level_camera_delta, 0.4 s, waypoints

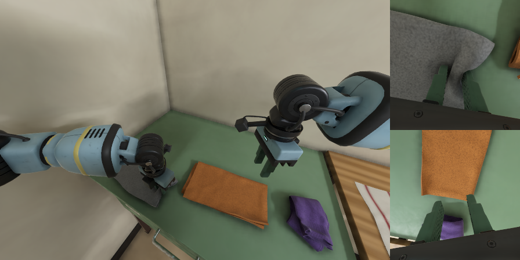R 191 310 228, 0 100 -1, 0 1 100, 35. L -126 467 248, -3 100 2, 85 4 -52, 24. Base. Head 0 38. Camera 1324, 0 62 79, 100 0 0

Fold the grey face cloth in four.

R500500501 L490503506500500500484 B500500500
